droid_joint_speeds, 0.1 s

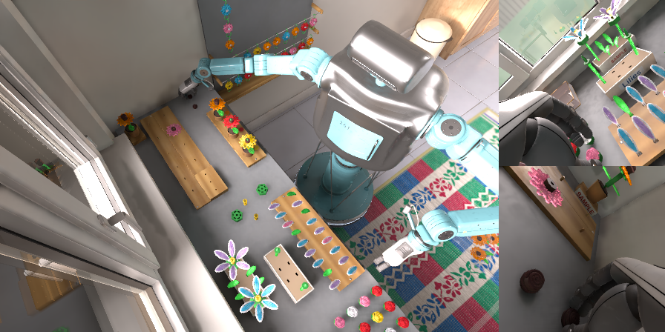R joints -8 52 45 54 52 -44 -29, 261 -818 19, -14 -23 -96, 84 -54 1, 21, tips 15 27 125, 24 63 126, 6 62 126. L joints 78 81 -71 128 63 -58 39, 471 312 202, 0 0 -100, -97 25 0, 28, tips 15 -25 124, 24 -68 126, 6 -68 125. Torso joints 228. Base. Camera 880 120 1248, -35 -31 -88, -62 78 -3

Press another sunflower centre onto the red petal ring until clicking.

[-0.08, 0.01, 0.06, 0.11, -0.02, -0.07, 0.07, 0.96, 0.000, 0.022, -0.010, 0.000, 0.000, 0.000, 0.000, 0.000, 0.000, 0.00, 0.00, 0.00, 0.00, 0.00, 0.00, 0.00, 0.71, 0.000, 0.000, 0.000, 0.000, 0.000, 0.000, 0.000, 0.000, 0.000, 0.000, 0.000, 0.000, 0.00]
